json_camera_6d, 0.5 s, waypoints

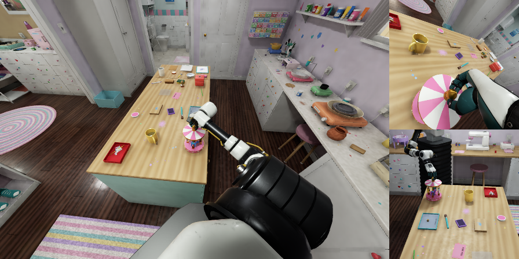R -2 -17 846, 0 69 72, -55 -60 58, 19, tips 14 30 124, 24 64 125, 6 62 125, -10 40 61, -21 40 55. Base. Head -44 47. Camera 803, 0 -69 -73
{"arm": {"position": [-0.002, -0.017, 0.846], "rotation": [-0.836, 0.400, -0.377, -0.549, -0.603, 0.578], "gripper": 0.019, "thumb": [0.014, 0.030, 0.124], "index": [0.024, 0.064, 0.125], "middle": [0.006, 0.062, 0.125], "ring": [-0.010, 0.040, 0.061], "little": [-0.021, 0.040, 0.055]}, "base": [0.000, 0.000, 0.000], "head": [-0.762, 0.813]}

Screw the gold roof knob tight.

{"arm": {"position": [-0.002, -0.018, 0.846], "rotation": [-0.865, -0.365, 0.344, 0.501, -0.626, 0.597], "gripper": 0.004, "thumb": [0.017, 0.045, 0.119], "index": [0.023, 0.057, 0.122], "middle": [0.005, 0.056, 0.122], "ring": [-0.010, 0.042, 0.056], "little": [-0.021, 0.041, 0.051]}, "base": [0.000, 0.001, 0.000], "head": [-0.761, 0.812]}
